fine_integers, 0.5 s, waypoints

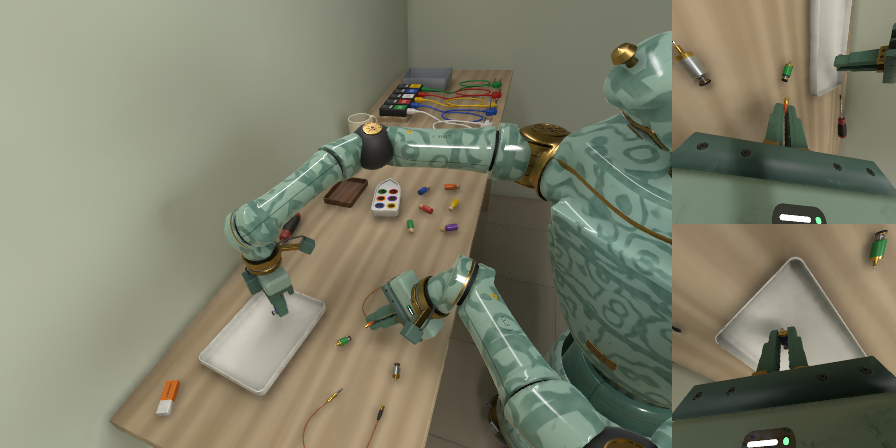R 677 -314 40, -1 1 -100, -16 99 1, 12. L 521 -197 36, 55 -50 -67, 17 -72 68, 5. Camera 692 239 634, -22 -76 -61, -92 36 -13
67737,-31427,3979,2590,-31171,-119,1174,52099,-19741,3626,23411,4806,6310,492

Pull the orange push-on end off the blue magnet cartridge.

67986,-31595,1743,2600,-31263,-91,20,52221,-19547,2309,23459,4834,6304,0
